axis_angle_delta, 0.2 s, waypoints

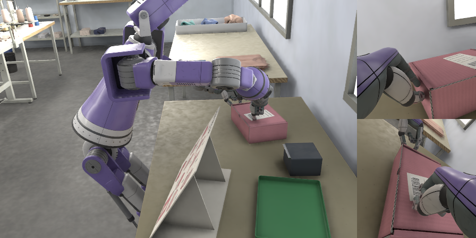R 529 52 881, 1 4 -100, 16 99 4, 0, tips 19 59 114, 21 43 64, 6 40 64, -10 38 59. L 483 266 868, 45 -45 -77, -89 -13 -44, 4, tips 15 -33 124, 16 -59 125, 6 -44 74, -10 -40 66. Base. Camera 246 -1370 1579, -3 90 -43, 100 1 -5

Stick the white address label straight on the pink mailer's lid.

right position: 0.1 -1.3 -0.2; rotation: 0.71 0.63 -0.30 0.4; thumb: 0.0 -0.7 0.1; index: 0.0 -0.2 0.1; middle: 0.0 -0.1 0.0; ring: 0.0 0.0 0.0
left position: 0.0 -0.3 0.0; rotation: -0.93 -0.34 -0.12 0.7; gripper: 0.4; thumb: 0.1 0.0 0.0; index: 0.0 -0.1 0.0; middle: 0.0 0.0 -0.1; ring: 0.0 0.0 0.0
base: 0.0 0.0 0.0
